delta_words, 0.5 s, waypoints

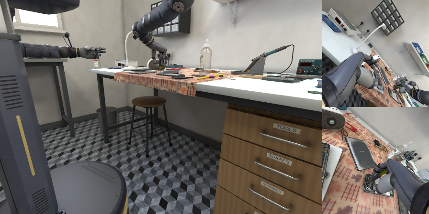R -5 38 983, 12 99 10, 84 -15 52, 22, tips 15 28 124, 23 66 125, 6 65 125, -10 40 66, -21 39 60. L -383 -48 1110, 97 0 -24, -24 0 -97, 35, tips 15 -22 124, 24 -72 125, 6 -72 125, -10 -40 66, -22 -39 59. Base. Camera 856, 0 29 96, 100 0 0

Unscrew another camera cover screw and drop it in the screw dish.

R left 2 down 5 away 2 cw 32 close 1t500500500i500500500m500500500r500500500l500500500 L right 1 tipaway 0 close 1t500500500i500500500m500500500r500500500l500500499 B500500500
